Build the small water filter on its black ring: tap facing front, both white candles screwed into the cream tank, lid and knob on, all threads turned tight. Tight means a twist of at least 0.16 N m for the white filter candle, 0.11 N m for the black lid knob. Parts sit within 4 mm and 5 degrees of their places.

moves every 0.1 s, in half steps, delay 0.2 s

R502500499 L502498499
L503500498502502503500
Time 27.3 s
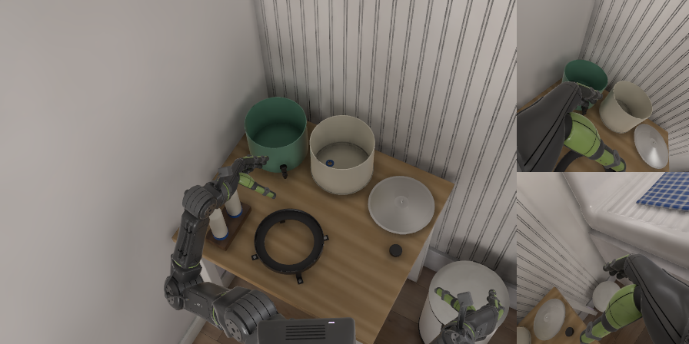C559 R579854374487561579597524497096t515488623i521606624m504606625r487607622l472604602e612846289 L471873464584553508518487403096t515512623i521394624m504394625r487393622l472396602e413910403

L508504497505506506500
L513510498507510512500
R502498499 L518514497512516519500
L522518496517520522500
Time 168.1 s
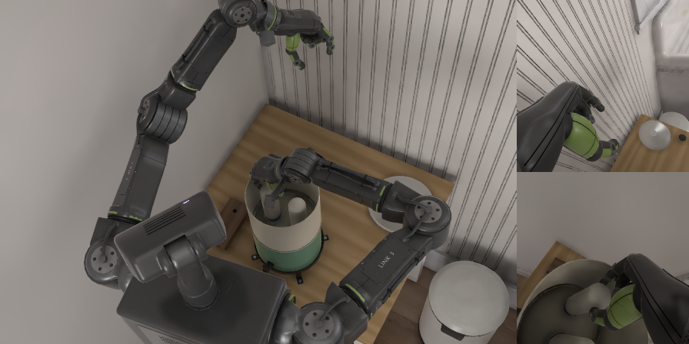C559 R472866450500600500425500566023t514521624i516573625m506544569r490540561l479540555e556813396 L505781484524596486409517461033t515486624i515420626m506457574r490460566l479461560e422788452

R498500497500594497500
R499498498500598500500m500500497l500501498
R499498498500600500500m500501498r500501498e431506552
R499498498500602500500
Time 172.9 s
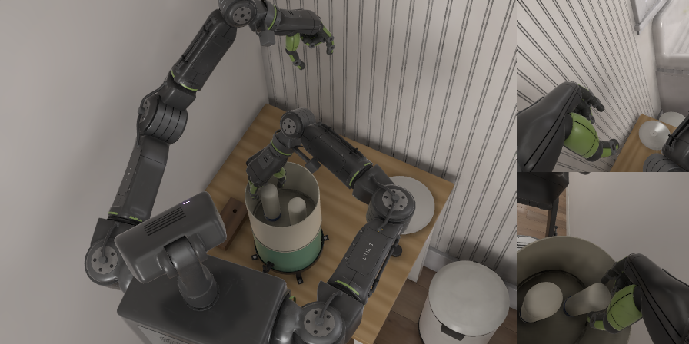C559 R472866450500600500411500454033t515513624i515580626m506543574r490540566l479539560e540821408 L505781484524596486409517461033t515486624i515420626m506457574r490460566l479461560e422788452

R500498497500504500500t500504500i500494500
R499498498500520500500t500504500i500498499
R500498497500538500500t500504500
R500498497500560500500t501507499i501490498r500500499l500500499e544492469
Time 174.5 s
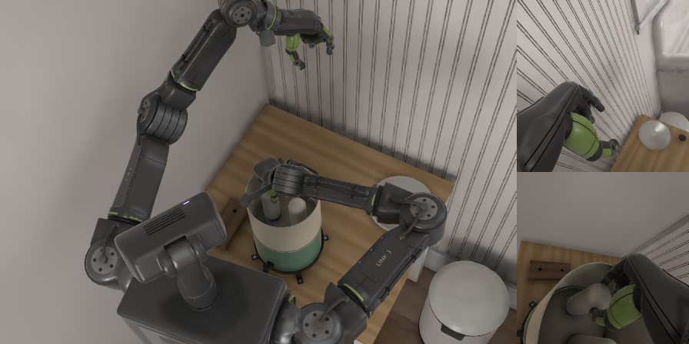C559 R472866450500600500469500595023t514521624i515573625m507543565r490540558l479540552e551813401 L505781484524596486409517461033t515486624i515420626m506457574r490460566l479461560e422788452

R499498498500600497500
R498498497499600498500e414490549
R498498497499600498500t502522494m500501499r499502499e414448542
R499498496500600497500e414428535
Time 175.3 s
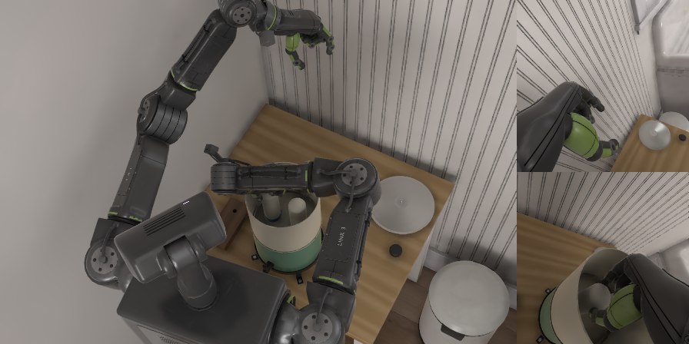C559 R472866450500600501588499547024t515520624i515572625m507545562r490543556l478542551e521806417 L505781484524596486409517462033t515486624i515420626m506457574r490460566l479461560e422788452

R500496497500530500500
R499496496500512500500e491494502
hold
hold
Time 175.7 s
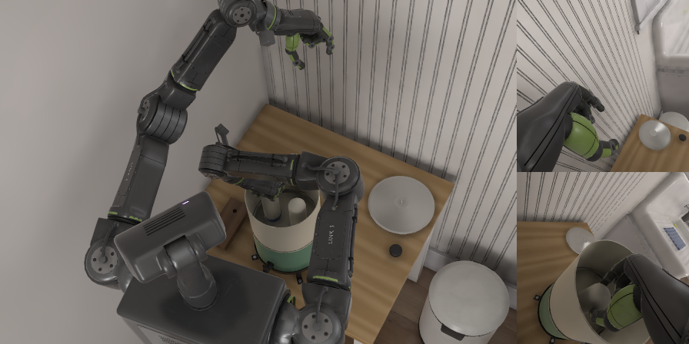C559 R472866450501600501600499507024t515520624i515572626m507545562r490543556l478542551e514806419 L505781484524596486409517461033t515486624i515420626m506457574r490460566l479461560e422788452

R499496498t502516497i502483496
R500494500500496500500t501505499i501495499
R500494500501482502500t500499500i500501500
R502492499501464502500t500497500i500503500
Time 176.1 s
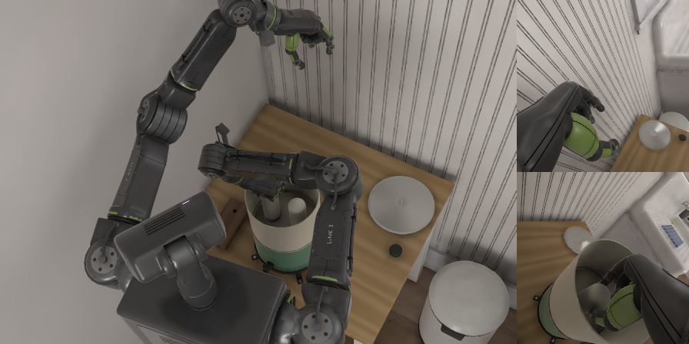C559 R472866450501600500600499507024t515520624i514573626m507545562r490543556l478542551e514806419 L505781484524596486409517461033t515486624i515420626m506457574r490460566l479461560e422788452

R502492499500440500500t499495500i500505500m500500501
R500494497500422500500t500493500i501507500m500499505r500499502l500500503e552498486
R500494497500410500500t500496500i501505500m500499506r500498506l500499503
R503496498500404500500i500502500m500500506r500499504l501498506
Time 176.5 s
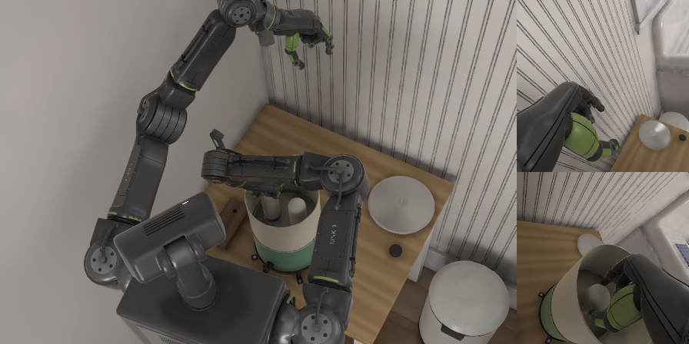C559 R472865450500600501594499533029t515517624i514576626m507545562r490543556l478542551e518803417 L505781484525596486409517461033t515486624i515420626m506457574r490460566l479461560e422788452

R503496498500402500500t500501500i500499500m500500506r501497504l501499504
R500496497500402500500m500500505r501498504l500500503e582486459
R499496496500400500500m500499504l500500502
R499498496498402501500r500500502e579494448
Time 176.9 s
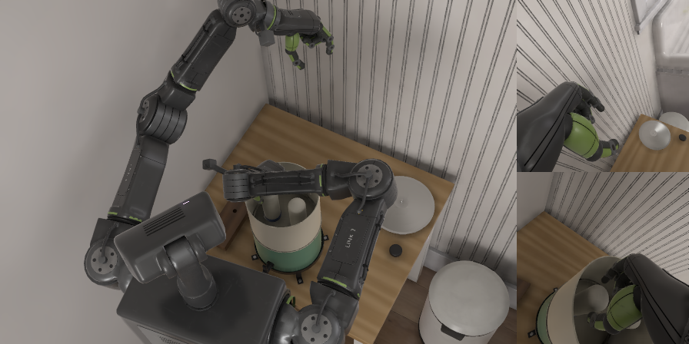C559 R472865450500600501550499586035t515513624i515580626m507544570r490541561l478540556e533802412 L505781484525596486409517461033t515486624i515420626m506457574r490460566l479461560e422788452

R500498497498402501500r499501502l501499502
R502498499501404502500m500500501
R500500500501414502500e541498464
R499500498498426501500
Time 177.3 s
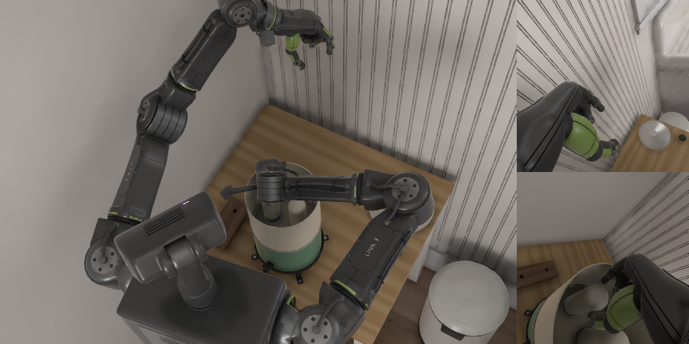C559 R472864450501600500470500595033t515514624i515580626m507543574r490540565l479540559e552800400 L505781484524596486409517461033t515486624i515420626m506457574r490460566l479461560e422788452

R499500498498432501500
R498500501501434502500
R498500501501434502500e504548502
R499500498500430500500e498586511
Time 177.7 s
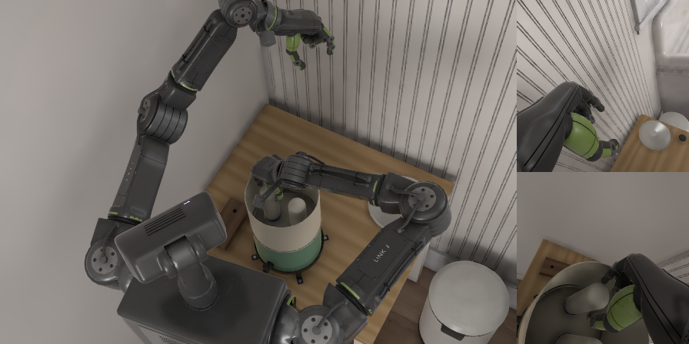C559 R472865450501600500428500569033t515514624i515580626m507543574r490540566l479539559e554799397 L505781484524596486409517461033t515486624i515420626m506457574r490460566l479461560e422788452

R499502496499420498500e481604522
R499500498500410500500
R498504497500408500500
R496500498501416502500
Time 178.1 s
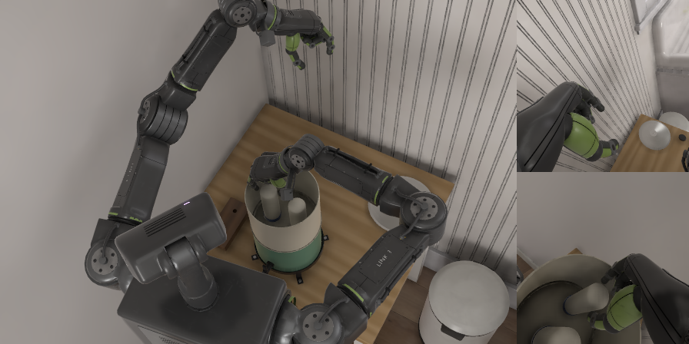C559 R472865450501600501403501523033t515514624i515580626m507543574r490540566l479539559e554814399 L505781483525596486409518461033t515486624i515420626m506457574r490460566l479461560e422787452

R498502497500434500500
R499502498502456499500
R499500498502476499500
R500498497500492500500
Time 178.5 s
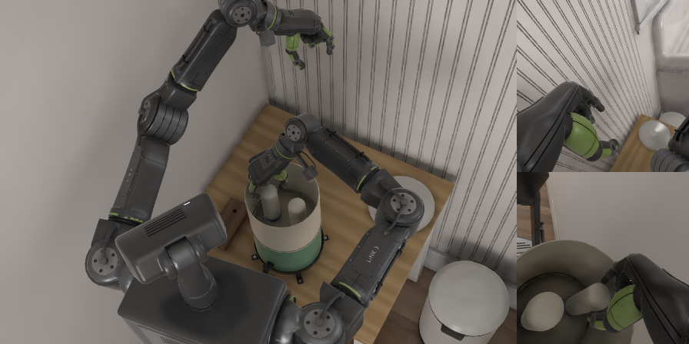C559 R472866450500600500408500461033t515514624i515580626m507543574r490540566l479539559e542821407 L505781484524596486409517461033t515486624i515420626m506457574r490460566l479461560e423788451

hold
hold
R500500497t500505500i500495500
R499500496
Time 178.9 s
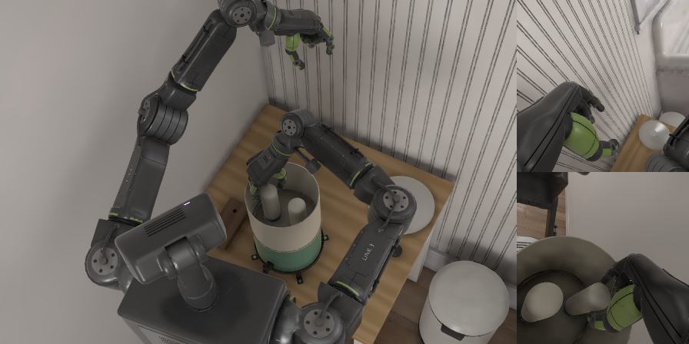C559 R472866450500600500411500454033t515514624i515580626m507543574r490540566l479539559e541821408 L505781484524596486409517461033t515486624i515420626m506457574r490460566l479461560e423788451

R499500496502502499500i500495500
R500498497502506499500t500504500i500494500
R499498498500518500500i500497500
R499498498500536500500t500504500i500499499
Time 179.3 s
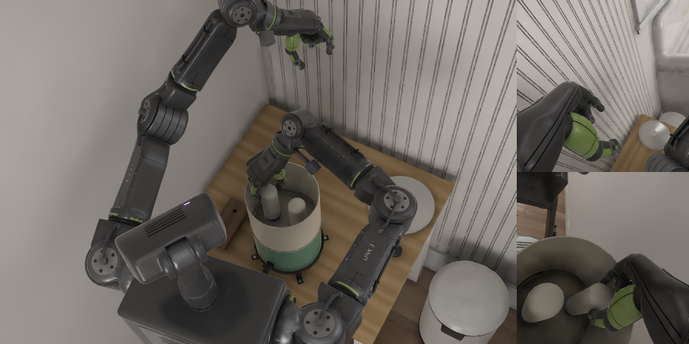C559 R472866450500600501410501456026t515518624i515575626m507543574r490540566l479539559e541821407 L505781484524596486409517461033t515486624i515420626m506457574r490460566l479461560e423788451

R500498497500560500500i501494499
R500498497500578500500t502513498i502485497m500500497r500501498l500500498e553488460
R500498497500584500500t503520495i503476494r500500497e548466464
R500498497500584500500t503522494i502475493m500500497l501500497
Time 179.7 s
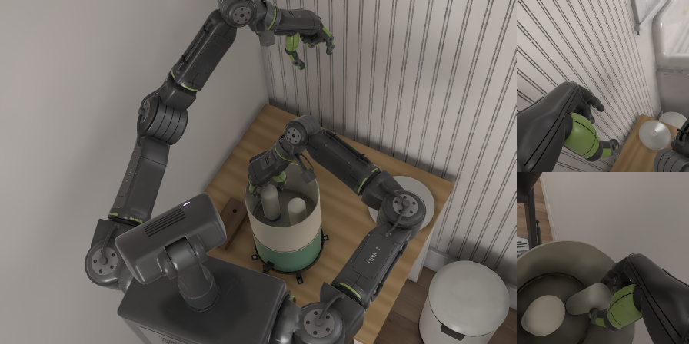C559 R472866450501600501401501488024t514520624i515574625m507543574r490540566l479539559e550820402 L505781484524596486409517461033t515486624i515420626m506457574r490460566l479461560e423788451

R500498497500582500500t503522494m500500497r500500497
R500498497500580500500i503475493m500500497r500500497l501501498
R500498497502576499500t503521495m500500497l500500498e507492492 Le504500499
R499498498502576499500m500500497r500500497l500500498e497518502 Le504502499
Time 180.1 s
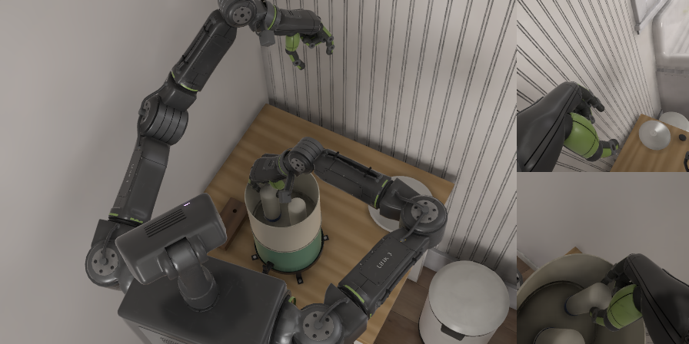C559 R472866450500600500409500541022t514521624i514573625m507543571r490540563l479539557e555814397 L505781484524596486409517461033t515486624i515420626m506457574r490460566l479461560e423788451

R499498498502582499500
R499498498502574499500m500500497r500501497l500501498
R499498498502556499500
R499496498500534500500m500500497r500501498l500501498
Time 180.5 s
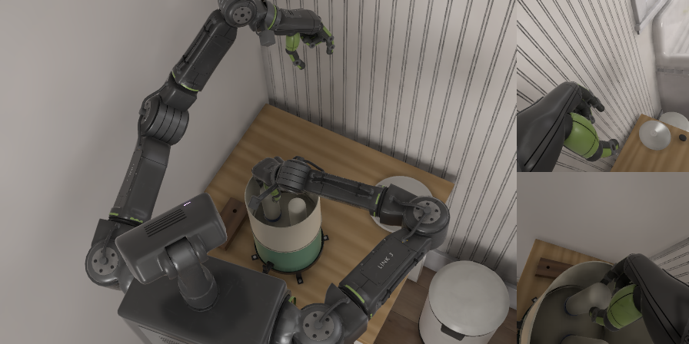C559 R472866450500600501453499588023t515521624i515573625m507544567r490540559l479540554e554814398 L505781484524596486409517461033t515486624i515420626m506457574r490460566l479461560e423788451

R499496498500516500500
hold
Rm500501499r500501499l500501499
hold
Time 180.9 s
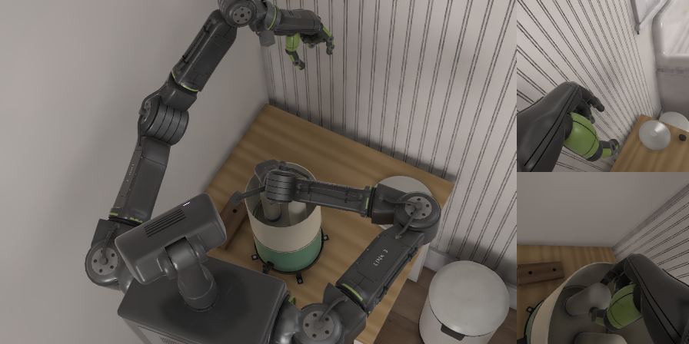C559 R472866450500600501472499596023t515521624i515573625m507544564r490541557l478541552e552815400 L505781484524596486409517461033t515486624i515420626m506457574r490460566l479461560e423788451

hold
Rr499502499
R498496497
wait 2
R498500497t503527492i504471491
R496504498t503529491i504470490
R496508498499508498500
R496512498499520498500i504470490
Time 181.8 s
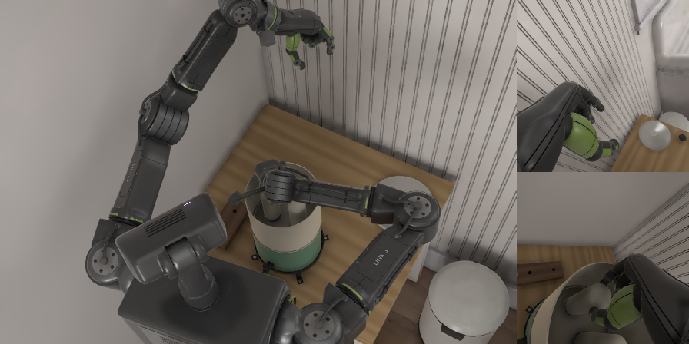C559 R472866450500600501473499596023t515521624i515573625m507545563r489543556l478542551e552815400 L505781484524596486409517461033t515486624i515420626m506457574r490460566l479461560e423788451

R498512497500528500500
R498512497500530500500
R498512497497530500500
R498512497497532500500t508529491
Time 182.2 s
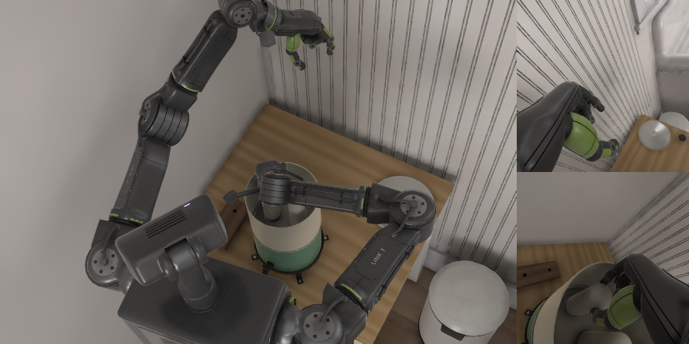C559 R472867450500600502484499599023t513521624i516572625m507545563r489543556l478542551e549816402 L505781483524596486409517462033t515486624i515420626m506457574r490460566l479461560e423788451

R498512497499532498500
R498512497499530498500
R498510497497530500500
R498510497498532501500
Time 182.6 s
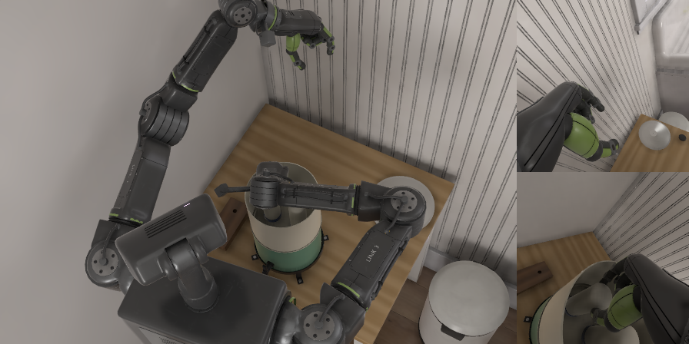C559 R472867450500600501507499600023t513521624i517572625m507545563r489543556l478542551e545817406 L505781483524596486409517461033t515486624i515420626m506457574r490460566l479461560e423788451

R498512497500532500500
R495512496499530498500
R496510498497530500500
R498510497497532500500t508529491
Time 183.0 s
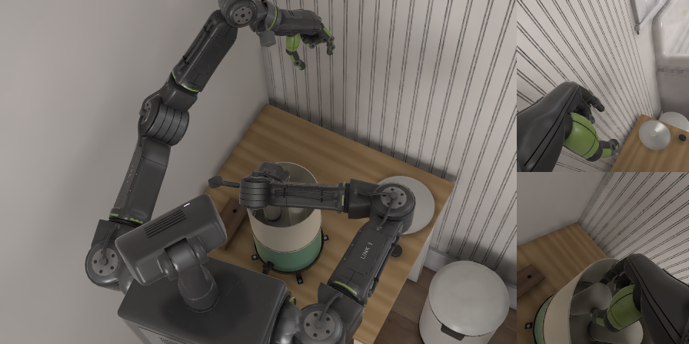C559 R472867450500600502532498595023t514521624i517572625m507545563r489543556l478542551e538819410 L505781483524596486409517461033t515486624i515420626m506457574r490460566l479461560e423788451

R498510497499532498500
R496510498499530498500
R498512497500530500500
R498510497498532501500t510529491
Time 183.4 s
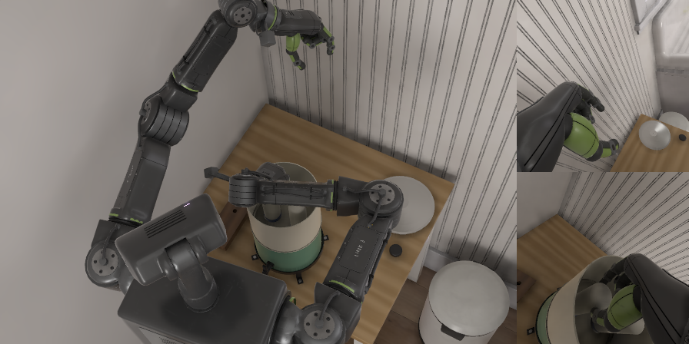C559 R472867450500600501550499587023t513521623i517572625m507545563r489543556l478542551e534821412 L505781483524596486409517461033t515486624i515420626m506457574r490460566l479461560e423788451

R498510497497528500500
R496510498499520498500
R499498498500492500500
Rt512529491
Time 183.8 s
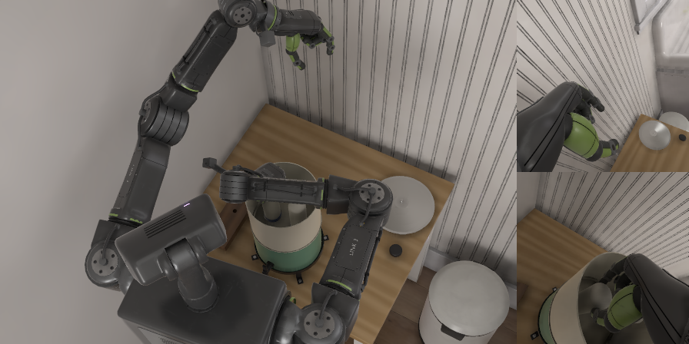C559 R472867450500600501567499575023t512521623i517572625m507545563r489543556l478542551e529823414 L505781483524596486409517461033t515486624i515420626m506457574r490460566l479461560e423788451

hold
R499500498500502500500
hold
Rt505517496i500483496
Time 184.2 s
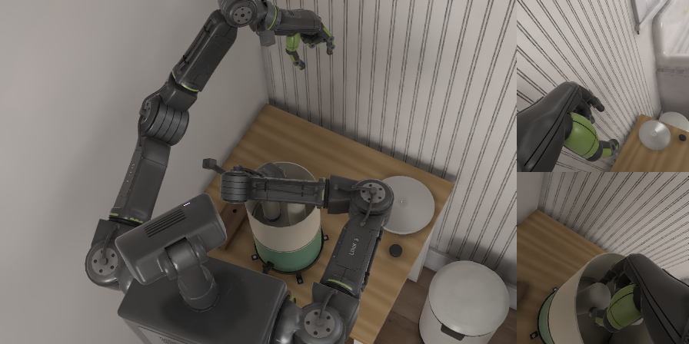C559 R472867450500600501564499577023t516521624i517572625m507545563r489543556l478542551e530822413 L505781484524596486409517461033t515486624i515420626m506457574r490460566l479461560e423788451

Rt501502500i500498500e497488502
Rt500498500i500502500
Rt501496500i501504500e501482502
Rt501493500i500506500m500499502r500499502l500499501
Ri499507500m500499506r500498504l501498503
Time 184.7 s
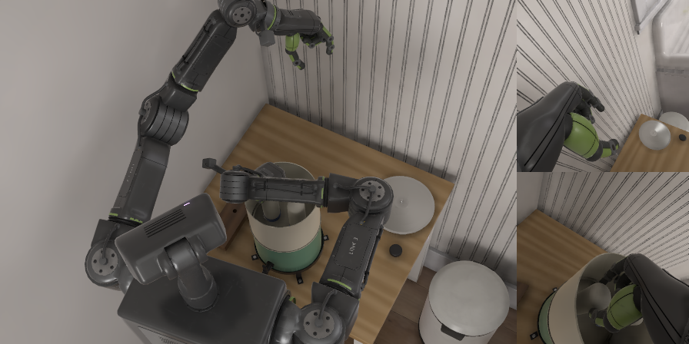C559 R472867450500600501564499577026t515519624i517574626m507545563r489543556l478542551e530821413 L505781484524596486409517461033t515486624i515420626m506457574r490460566l479461560e423788451

Rt499497500i498503500m500499508r501497505l501498506
Rm500499507r500499506l500499504
Rm500500505r500500504l500500502
R500484497t500504501i499498500m500501504r500500505l501499504e503482500 L498490487
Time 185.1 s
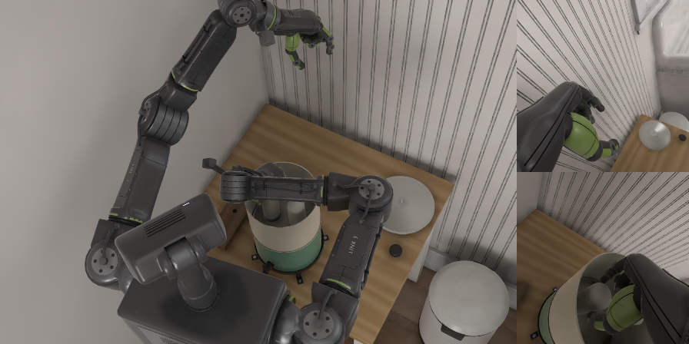C559 R472867450500600501564499577034t516513624i516581626m507543568r490541559l478540554e530819414 L505781484524596486409517461033t515486624i515420626m506457574r490460566l479461560e423788451

R500456497t500511500i500492499m500501501r500500502l501499502e502444503 L497472470
R508430497500498500500t500503500i500497500m500500501r500500502l501500503e509408496 L496452448
R520414493500496500500t501510499i501489499m500500498r500500499l500501499e526388481 L494434429
R546426488500490500500t500496500i500503500m500500501r500500501l500500501e546394461 L493426420
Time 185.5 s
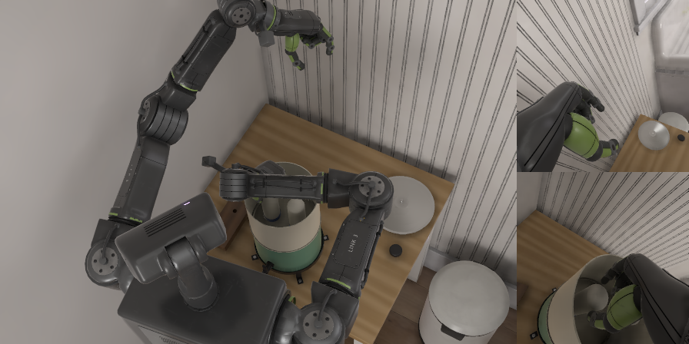C559 R472863450500600501564499577029t515517624i515577625m507544574r490540565l479539559e530814414 L505779481524596486409517461033t515486624i515420626m506457574r490460566l479461560e423787451

R578458481500484500500e578436441 L495424416
R602486479500480500500e605482426 L496434425
R610498480500478500500e609508416 L500450443
R607504482500476500500 L499466466
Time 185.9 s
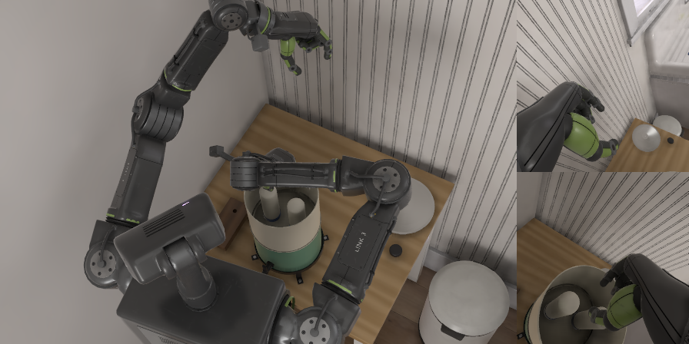C559 R484849448500600501557499582028t515518624i515576625m507544574r490540566l478539560e546793402 L503762463525596486409518462033t515486624i515420626m506457574r490460566l479461560e423776446

R603512480498476501500 L498484484
R596526481500480500500
R584548482500482500500
R571570484500484500500
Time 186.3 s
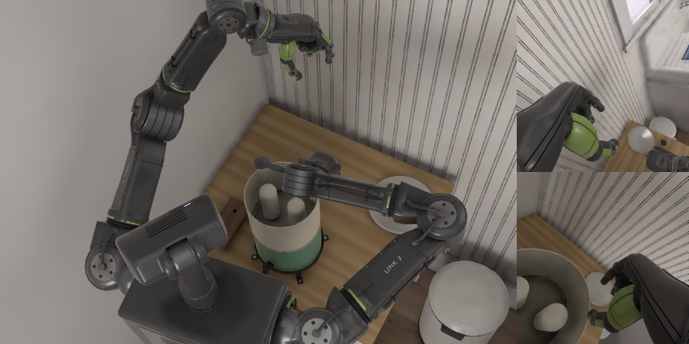C559 R505850444499600501543499590029t515516624i515577625m507544574r490540566l478539560e563797386 L504756457524596486409517462033t515486624i515420626m506457574r490460566l479461560e424773444

R560584487500486500500
R553590490502488499500
R550590490502490499500
R550590490499490498500
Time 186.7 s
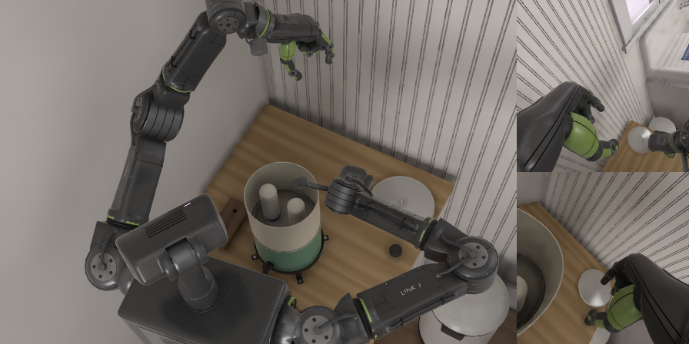C559 R523867441499600501531499595030t515516624i515577625m507544574r490540566l478539560e575810366 L504756457524596486409517462033t515486624i515420626m506457574r490460566l479461560e424773444

R550590490500488500500
R550590490502488499500e506528468
R552590489502490499500e504524475
R550590490500490500500e501528482
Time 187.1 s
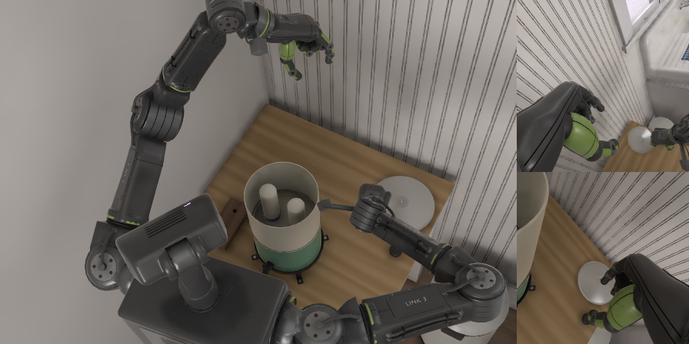C559 R535887440499600501522500597030t515516624i515577625m507544574r490540566l478539560e577818357 L504756457524596486409517462033t515486624i515420626m506457574r490460566l479461560e424773444

R552590489500490500500e499526488
R550590490502488499500
R550590490502488499500
R540584490500492500500
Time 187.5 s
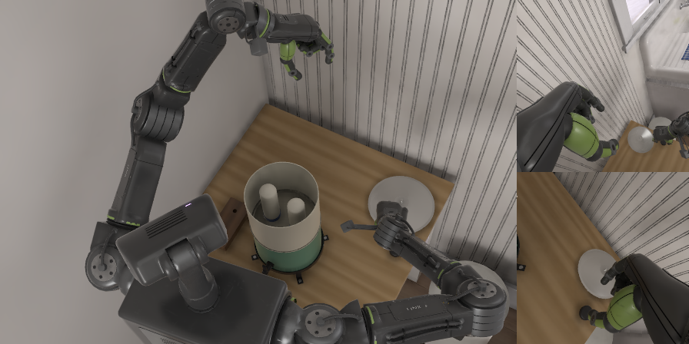C559 R547908438500600501514500599030t515516624i515577625m507544574r490540566l478539560e577824354 L504756457524596486409517462033t515486624i515420626m506457574r490460566l479461560e424773444

R521566494501496502500
R506544498
R500520500
hold
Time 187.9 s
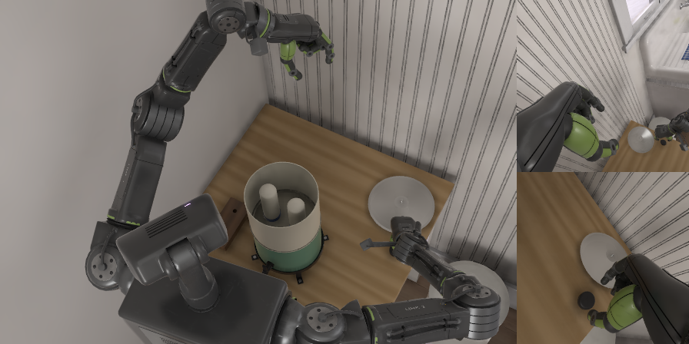C559 R554923437499600501509500600030t515516624i515577625m507544574r490540566l478539560e576829355 L504756457524596486409517462033t515486624i515420626m506457574r490460566l479461560e424773444

hold
L496498498
hold
hold
R497496500
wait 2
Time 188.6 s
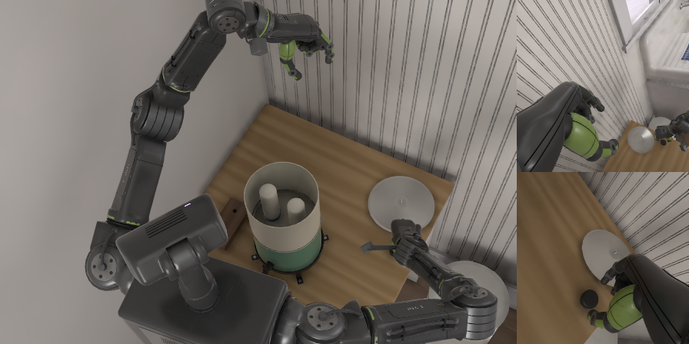C559 R554926437499600501509499600030t515516624i515577625m507544574r490540566l478539560e575831356 L504756457524596486409517462033t515486624i515420626m506457574r490460566l479461560e424773444

hold
R498518501
R500536503
R498542501
R497534500
R497520500
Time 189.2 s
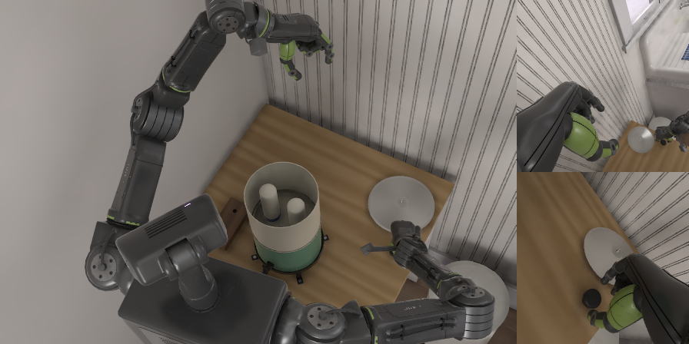C559 R554931437499600501509499600030t515516624i515577625m507544574r490540566l478539560e573836358 L504756457524596486409517462033t515486624i515420626m506457574r490460566l479461560e424773444

R499504498
hold
hold
Rt500506500i500496500
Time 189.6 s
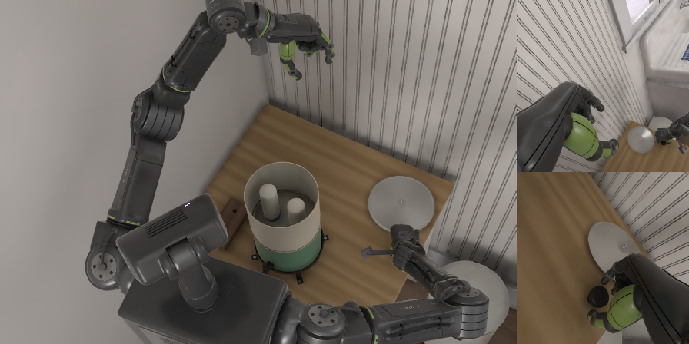C559 R554935438499600501509499600030t515516624i515577625m507544574r490540566l478539560e573838358 L504756457524596486409517462033t515486624i515420626m506457574r490460566l479461560e424773444

hold
Ri500496500
Rt500504500i500496500
Rt500503500i500496500
Rt500503500
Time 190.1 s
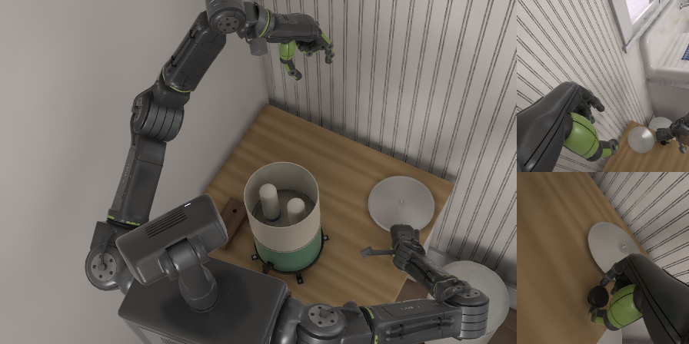C559 R554935438499600501509499600022t515521624i515574625m507544574r490540566l478539560e573838358 L504756457524596486409517462033t515486624i515420626m506457574r490460566l479461560e424773444

Rt500504500i500496500
Rt500501500i499500500
Rt500506499i500494499m500500499r500500499l501500499
Rt501511497i502489497m500500497r500500497l501500497
R497494500t501515496i502485496
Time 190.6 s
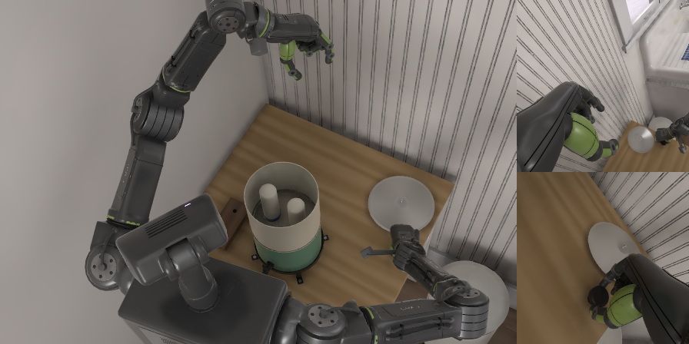C559 R554935438499600501509499600018t515524625i515570625m507544574r490540566l478539560e573838358 L504756457524596486409517462033t515486624i515420626m506457574r490460566l479461560e424773444

R498476501500502500500m500500497r500500497
R500458507500506500500t501515496i501485496m500500497r500500497l501500497e508472507
R506458528499516498500m500500497
R509468548500526500500m500500497r500500497
